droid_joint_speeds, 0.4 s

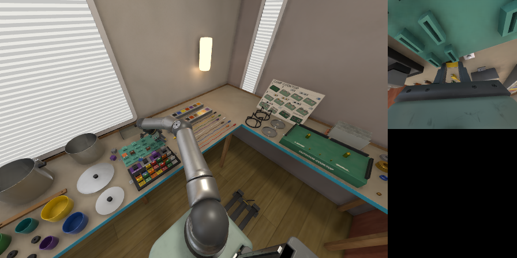R joints 30 82 57 59 -86 89 -42, 670 -169 18, -19 -47 -86, 93 -37 0, 28. Torso joints 536. Base. Camera -4 97 773, 56 -47 -68, -65 -76 0

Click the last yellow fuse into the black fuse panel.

[0.03, -0.03, 0.04, 0.05, 0.00, 0.02, 0.02, 1.00, 0.000, 0.000, 0.000, 0.000]
